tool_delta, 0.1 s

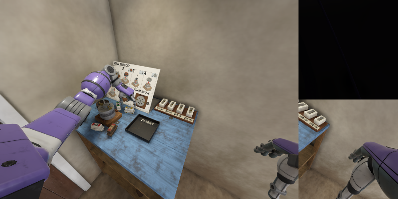R 312 304 113, 0 100 0, 52 0 85, 96, tips 15 -12 123, 21 106 124, 4 106 125, -13 107 122. L -135 389 515, 1 100 0, -98 1 19, 48, tips 15 -4 124, 15 -90 125, 6 -43 74, -10 -40 66. Base. Head 31 35. Camera 1287, 0 57 82, 100 0 0

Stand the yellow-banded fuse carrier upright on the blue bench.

R500500500 L495499497500500500501t500500500i500500500m500500500r500500499 B500500500
